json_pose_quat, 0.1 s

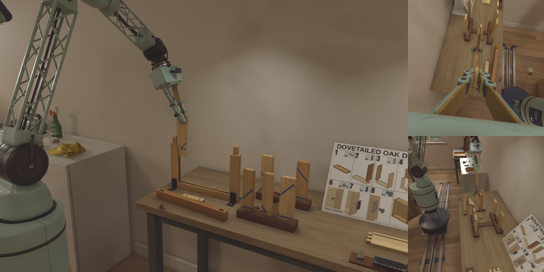R 679 -223 350, -1 -45 -89, -100 1 0, 11. Base. Camera -594 -1089 673, 83 49 -26, 51 -86 0
{"arm": {"position": [0.679, -0.223, 0.350], "rotation": [0.166, 0.684, -0.691, 0.163], "gripper": 0.011}, "base": [0.000, 0.000, 0.000]}

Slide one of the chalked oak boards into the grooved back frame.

{"arm": {"position": [0.679, -0.221, 0.299], "rotation": [0.164, 0.685, -0.691, 0.163], "gripper": 0.000}}
